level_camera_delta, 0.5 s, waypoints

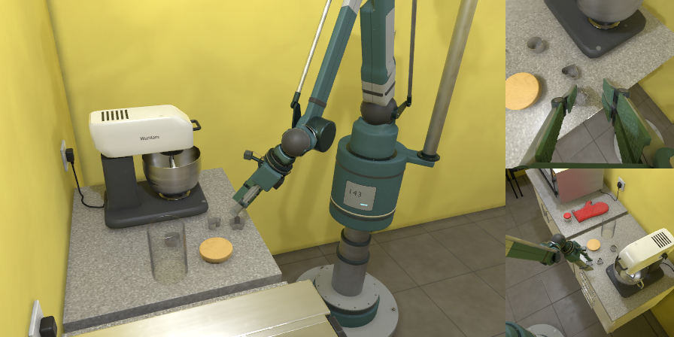R -25 743 1105, -53 83 16, 28 0 96, 58. Camera 1680, 1 48 88, 100 -3 0

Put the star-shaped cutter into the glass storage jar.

R508500470500501500500
